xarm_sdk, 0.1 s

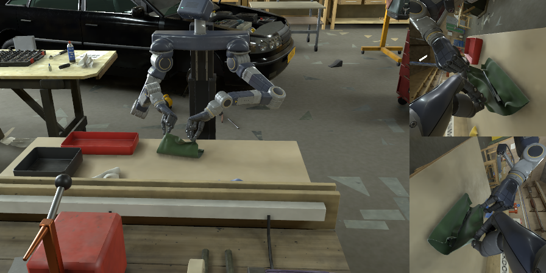R 472 -140 930, 60 -15 -79, 24 97 0, 0, tips 14 38 124, 17 50 125, 6 45 63, -10 43 56, -22 42 51. L 509 -10 919, 59 -18 -79, 23 97 -5, 0, tips 15 -39 125, 27 -48 125, 6 -50 125, -10 -43 56, -22 -42 51. Base. Camera 2239 151 1744, -90 -5 -43, -6 100 -1
right.set_servo_cartesian([471.8, -140.2, 930.1, 180.0, 38.3, 166.1])
right.set_gripper_position(0)
right.move_thumb(14.3, 37.5, 124.3)
right.move_index(16.9, 49.5, 125.1)
right.move_middle(6.5, 44.9, 63.0)
right.move_ring(-9.7, 42.9, 55.9)
right.move_little(-21.9, 42.0, 51.0)
left.set_servo_cartesian([509.1, -10.4, 918.8, -176.3, 37.9, 168.8])
left.set_gripper_position(0)
left.move_thumb(15.4, -39.1, 125.2)
left.move_index(26.8, -48.2, 125.0)
left.move_middle(6.5, -50.0, 125.4)
left.move_ring(-10.1, -42.7, 55.7)
left.move_little(-21.9, -41.7, 51.0)
base.move(0.0, 0.0, 0.0)

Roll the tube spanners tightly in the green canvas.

right.set_servo_cartesian([473.6, -141.0, 929.8, 180.1, 37.9, 166.2])
right.move_thumb(18.8, 67.0, 110.8)
right.move_index(22.8, 22.1, 110.3)
right.move_middle(6.5, 44.9, 62.9)
right.move_ring(-9.7, 43.1, 55.7)
right.move_little(-21.6, 42.0, 51.0)
left.set_servo_cartesian([511.0, -11.1, 918.6, -176.3, 37.9, 168.8])
left.move_thumb(19.0, -70.2, 109.7)
left.move_index(19.0, -35.3, 118.5)
left.move_middle(4.7, -36.1, 117.7)
left.move_ring(-10.6, -42.1, 56.1)
left.move_little(-21.4, -41.4, 51.5)
base.move(-0.1, 0.0, 0.0)
